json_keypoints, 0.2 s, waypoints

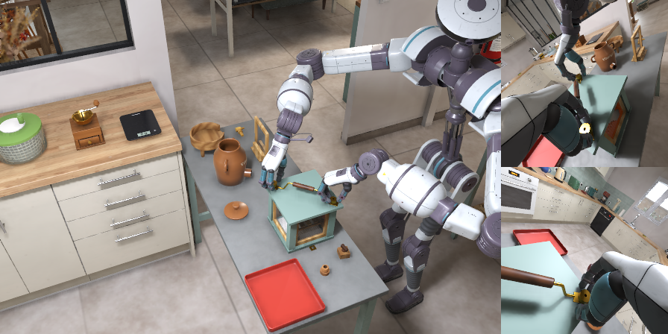R 735 -81 224, -2 0 -100, 90 44 -1, 33, tips 22 31 153, 34 85 155, 9 85 155. L 563 91 227, 0 0 -100, -82 58 0, 17, tips 22 -39 153, 34 -77 154, 8 -77 154. Base. Camera 1320 1166 1514, -27 -70 -66, -93 37 -1
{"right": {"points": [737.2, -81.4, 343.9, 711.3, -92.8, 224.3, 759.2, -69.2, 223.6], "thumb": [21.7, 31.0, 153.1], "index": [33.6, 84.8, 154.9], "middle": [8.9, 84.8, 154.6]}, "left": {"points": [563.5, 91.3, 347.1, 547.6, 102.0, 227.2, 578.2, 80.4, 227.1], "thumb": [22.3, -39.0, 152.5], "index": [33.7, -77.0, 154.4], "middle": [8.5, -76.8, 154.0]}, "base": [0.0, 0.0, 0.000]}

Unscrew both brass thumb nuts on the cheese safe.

{"right": {"points": [736.5, -80.0, 344.0, 716.2, -81.1, 224.0, 755.8, -78.2, 223.9], "thumb": [21.7, 39.0, 153.1], "index": [33.6, 78.4, 154.9], "middle": [8.9, 75.8, 154.6]}, "left": {"points": [562.7, 90.9, 347.1, 552.1, 94.0, 227.1, 574.1, 88.6, 227.2], "thumb": [22.3, -56.0, 147.5], "index": [31.7, -66.0, 151.4], "middle": [8.5, -67.8, 151.0]}, "base": [0.2, 0.1, 0.000]}
